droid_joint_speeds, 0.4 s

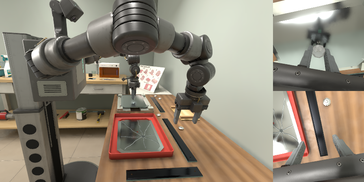R joints 112 42 -122 76 -67 31 -138, 600 -377 119, 3 26 -97, 99 -11 0, 72. L joints 106 19 -112 110 -70 9 151, 483 140 66, 0 0 -100, 48 88 0, 30. Torso joints 669. Base. Camera 293 -803 366, 21 94 -26, 98 -21 4

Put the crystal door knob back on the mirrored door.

[0.00, 0.00, 0.00, -0.01, 0.00, 0.00, 0.00, 0.34, -0.03, -0.01, -0.01, -0.02, 0.01, -0.02, -0.01, 1.00, 0.000, 0.000, 0.000, 0.000]
